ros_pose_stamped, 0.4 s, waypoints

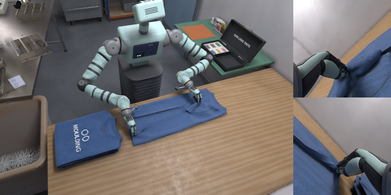R 625 -248 28, 50 0 -86, 86 1 50, 0, tips 13 34 105, 19 43 106, 3 41 105. L 542 235 48, 53 19 -83, -78 -29 -56, 0, tips 12 -33 105, 18 -44 106, 3 -41 106. Base. Camera 1154 -393 985, -61 25 -75, 34 94 3
right_pose: {position: {x: 0.6246, y: -0.2482, z: 0.0282}, orientation: {x: 0.680, y: 0.686, z: 0.183, w: 0.184}}
right_gripper: {position: 0.0000}
right_thumb: {thumb_x: 0.0127, thumb_y: 0.0343, thumb_z: 0.1047}
right_index: {index_x: 0.0187, index_y: 0.0428, index_z: 0.1057}
right_middle: {middle_x: 0.0030, middle_y: 0.0413, middle_z: 0.1050}
left_pose: {position: {x: 0.5422, y: 0.2353, z: 0.0483}, orientation: {x: -0.785, y: 0.546, z: -0.170, w: 0.239}}
left_gripper: {position: 0.0000}
left_thumb: {thumb_x: 0.0119, thumb_y: -0.0328, thumb_z: 0.1050}
left_index: {index_x: 0.0182, index_y: -0.0440, index_z: 0.1060}
left_middle: {middle_x: 0.0028, middle_y: -0.0415, middle_z: 0.1064}
base: {forward: 0.0000, left: 0.0000, turn_left: 0.000}

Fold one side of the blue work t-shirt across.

right_pose: {position: {x: 0.6269, y: -0.2479, z: 0.0324}, orientation: {x: 0.681, y: 0.686, z: 0.182, w: 0.180}}
right_thumb: {thumb_x: 0.0187, thumb_y: 0.0717, thumb_z: 0.0803}
right_index: {index_x: 0.0143, index_y: 0.0159, index_z: 0.0896}
right_middle: {middle_x: 0.0044, middle_y: 0.0295, middle_z: 0.0977}
left_pose: {position: {x: 0.5483, y: 0.2341, z: 0.0654}, orientation: {x: -0.780, y: 0.559, z: -0.165, w: 0.227}}
left_thumb: {thumb_x: 0.0187, thumb_y: -0.0722, thumb_z: 0.0805}
left_index: {index_x: 0.0150, index_y: -0.0179, index_z: 0.0904}
left_middle: {middle_x: 0.0052, middle_y: -0.0257, middle_z: 0.0962}
base: {forward: -0.0002, left: 0.0000, turn_left: 0.000}
